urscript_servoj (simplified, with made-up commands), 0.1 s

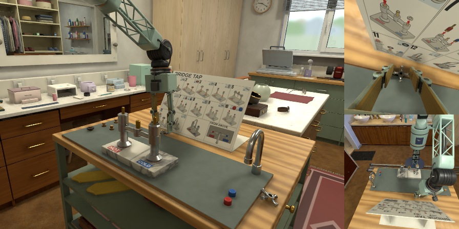R joints 1 70 53 -10 61 -5, 1054 -60 892, -6 -15 -99, 16 -98 13, 57. Torso joints 233. Camera 323 -681 1257, 75 59 -30, 63 -78 4
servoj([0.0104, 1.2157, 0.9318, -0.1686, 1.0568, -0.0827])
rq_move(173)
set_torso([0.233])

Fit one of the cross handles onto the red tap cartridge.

servoj([0.0105, 1.2002, 0.9366, -0.1676, 1.0668, -0.0847])
rq_move(189)
